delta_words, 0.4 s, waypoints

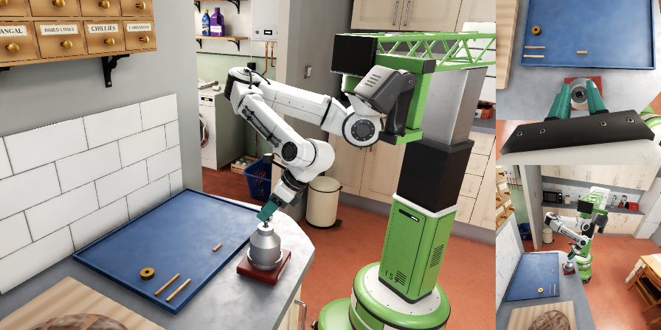R 53 504 833, -52 84 17, 31 1 95, 31. Base. Camera 689, 0 40 92, 100 -1 0

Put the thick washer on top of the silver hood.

R left 1 down 2 tipaway 0 close 31 B500500500
